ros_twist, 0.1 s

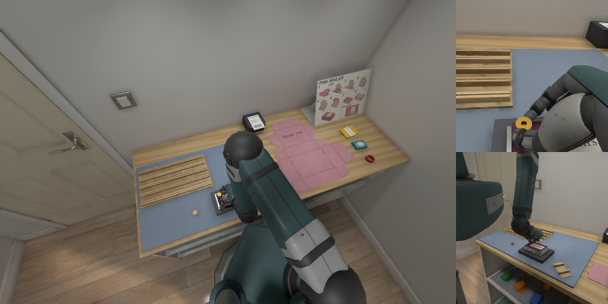R 263 374 69, -19 56 -81, 95 32 0, 4, tips 18 35 123, 16 64 125, 7 45 63. Base. Head 26 57. Camera 2 203 955, 48 24 -84, 44 -90 0

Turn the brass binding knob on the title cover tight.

twist: {linear: {x: 0.001, y: 0.004, z: 0.016}, angular: {x: -1.10, y: -0.54, z: 1.19}}
gripper: {position: 0.007}
thumb: {thumb_x: 0.000, thumb_y: 0.000, thumb_z: 0.000}
index: {index_x: 0.000, index_y: 0.000, index_z: 0.000}
middle: {middle_x: 0.000, middle_y: 0.000, middle_z: 0.000}
cmd_vel: {linear: {x: 0.000, y: 0.000}, angular: {z: 0.00}}
head: {pan: 0.00, tilt: 0.00}
